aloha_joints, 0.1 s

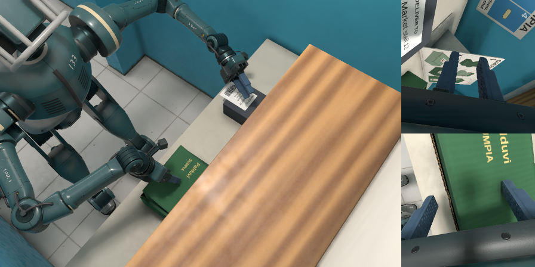R joints 83 23 -84 97 -100 71 -19, 483 20 112, 17 35 -92, 98 2 19, 91. L joints -13 67 10 106 -83 20 76, 528 402 152, 90 -35 -25, 34 19 92, 26. Torso joints 345. Base. Camera 936 -243 1362, -32 31 -89, 78 63 -6
[-0.221, 1.166, 0.167, 1.853, -1.447, 0.348, 1.334, 0.24, 1.447, 0.406, -1.469, 1.690, -1.747, 1.245, -0.340, 0.82, 0.345, 0.000, 0.000, 0.000]

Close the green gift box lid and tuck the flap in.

[-0.325, 0.918, 0.415, 1.815, -1.251, 0.543, 0.851, 0.24, 1.429, 0.406, -1.480, 1.689, -1.758, 1.234, -0.341, 0.82, 0.345, 0.000, 0.000, 0.000]
